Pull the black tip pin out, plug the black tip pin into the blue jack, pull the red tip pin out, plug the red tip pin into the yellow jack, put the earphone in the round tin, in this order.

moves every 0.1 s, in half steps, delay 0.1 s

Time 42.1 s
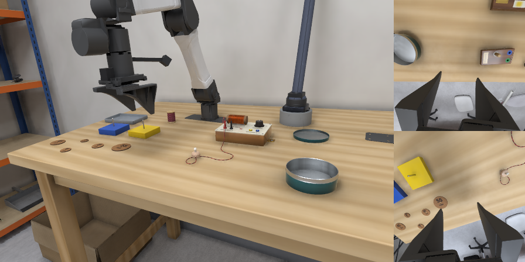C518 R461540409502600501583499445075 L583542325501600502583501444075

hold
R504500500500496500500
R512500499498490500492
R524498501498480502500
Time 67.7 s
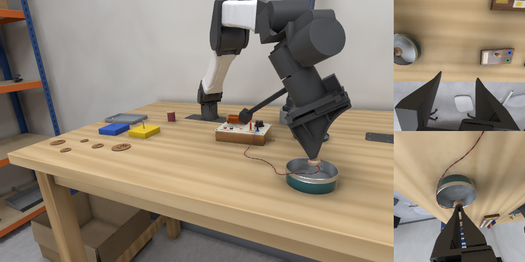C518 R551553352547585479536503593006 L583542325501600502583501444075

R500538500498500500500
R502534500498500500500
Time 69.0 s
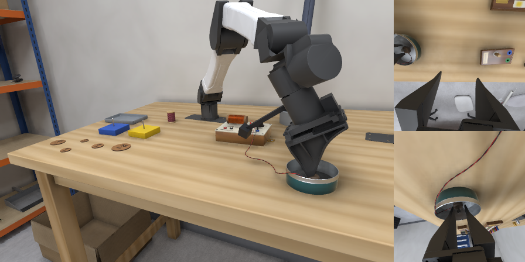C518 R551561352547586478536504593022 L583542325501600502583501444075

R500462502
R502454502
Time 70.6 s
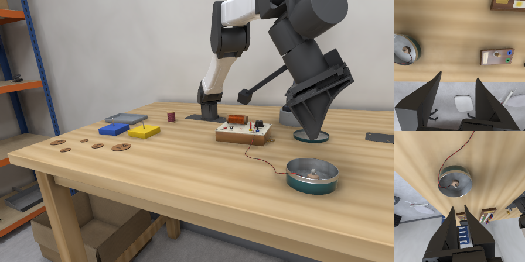C518 R550543352547586478537504593022 L583542325501600502583501444075

hold
hold
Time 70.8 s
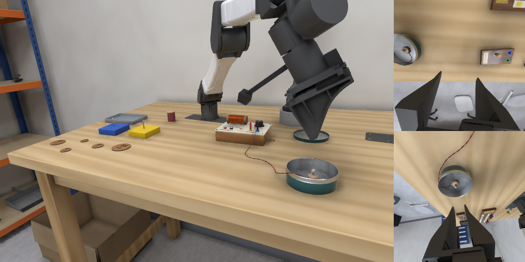C518 R550543352547586478537504593022 L583542325501600502583501444075

done
